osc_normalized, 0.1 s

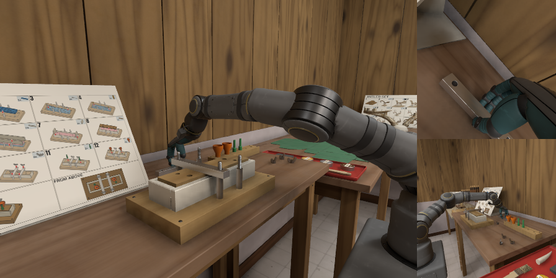R 666 119 14, 0 0 -100, 100 0 0, 15, tips 13 25 104, 20 53 105, 5 52 105. Base. Camera 90 598 238, 66 -72 -18, -74 -67 -1

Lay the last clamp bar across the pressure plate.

[-0.011, 0.002, 0.076, 0.004, -0.004, 0.055, 1.00, 0.000, 0.000, 0.000, 0.000, 0.000, 0.000, 0.000, 0.000, 0.000, 0.000, 0.000, 0.000]
